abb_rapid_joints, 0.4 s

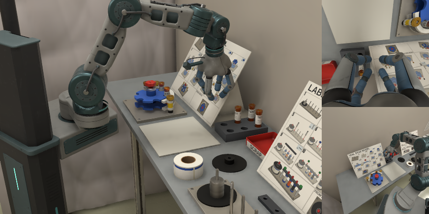R joints 112 -67 22 90 -34 61 -29, 366 -369 140, 23 15 -96, 94 23 26, 35, tips 0 -27 157, 27 0 158, 0 27 158, -27 0 158. Torso joints 576. Base. Camera -757 -1177 687, 66 63 -40, 68 -73 -4
MoveAbsJ [112.1,-66.6,21.7,89.8,-34.0,60.9,-28.8], vmax, fine, tool0;
g_MoveTo 34.7;
Set_thumb [0.0,-26.9,157.3];
Set_index [27.1,0.0,157.7];
Set_middle [0.0,26.9,157.5];
Set_ring [-27.1,0.0,157.7];
Set_torso [576.1];
Set_base [0.0,0.0,0.0];

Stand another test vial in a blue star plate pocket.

MoveAbsJ [103.0,-47.5,34.0,76.2,-47.5,59.7,-26.0], vmax, fine, tool0;
g_MoveTo 34.8;
Set_thumb [0.0,-26.9,157.5];
Set_index [27.2,0.0,157.6];
Set_middle [0.0,26.8,157.5];
Set_ring [-27.8,0.0,157.6];
Set_base [-0.1,0.0,0.0];
